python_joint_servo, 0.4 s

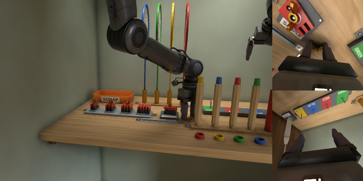R joints -2 19 0 123 -70 -79 88, 460 -256 268, 57 -8 -82, 16 99 2, 94. L joints 16 -1 -35 62 -30 -74 -80, 423 15 13, 0 0 -100, 59 -81 0, 37. Torso joints 534. Base. Camera -450 80 318, 96 18 -22, 19 -98 1
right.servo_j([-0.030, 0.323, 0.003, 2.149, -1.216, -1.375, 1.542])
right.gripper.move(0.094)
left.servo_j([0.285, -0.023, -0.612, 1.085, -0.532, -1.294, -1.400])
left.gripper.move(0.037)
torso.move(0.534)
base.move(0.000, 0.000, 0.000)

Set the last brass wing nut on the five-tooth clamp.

left.servo_j([0.223, -0.042, -0.502, 1.266, -0.637, -1.449, -1.388])
left.gripper.move(0.001)
